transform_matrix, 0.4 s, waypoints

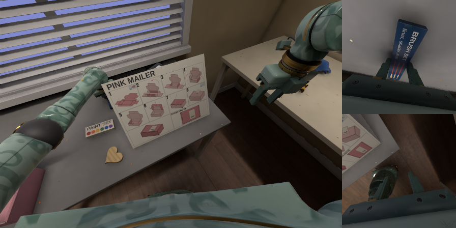R 383 -331 251, 1 -1 -100, 0 -100 1, 49. L 684 293 20, 37 15 -92, -39 92 -1, 44. Base. Head -6 56. Camera 152 -8 564, 56 -6 -83, -11 -99 0
right matrix: 1.000 0.002 0.005 0.383 0.002 -1.000 -0.007 -0.331 0.005 0.007 -1.000 0.251; gripper: 0.049
left matrix: -0.842 -0.390 0.373 0.684 -0.360 0.921 0.152 0.293 -0.403 -0.007 -0.915 0.020; gripper: 0.044
base: 0.000 0.000 0.000
head: -0.106 0.978

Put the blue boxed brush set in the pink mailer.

left matrix: -0.841 -0.391 0.374 0.675 -0.360 0.921 0.152 0.295 -0.404 -0.006 -0.915 0.058; gripper: 0.039
